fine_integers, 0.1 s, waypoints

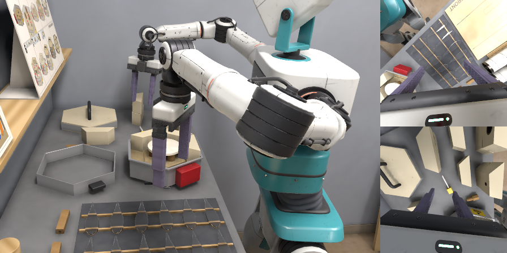R 510 -416 1004, 7 7 -99, -96 27 -5, 58. L 360 220 1077, 0 0 -100, 35 94 0, 128. Base. Camera 342 937 1493, -2 -92 -40, -100 -1 7
51006,-41599,100396,-18404,24229,273,5829,35983,21979,107670,-5635,-30904,76,12755,0,0,0

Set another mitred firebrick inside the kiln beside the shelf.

51896,-44848,100459,-19724,23641,-23,5829,35985,21985,107675,-5623,-31060,108,12756,-29,2,-1
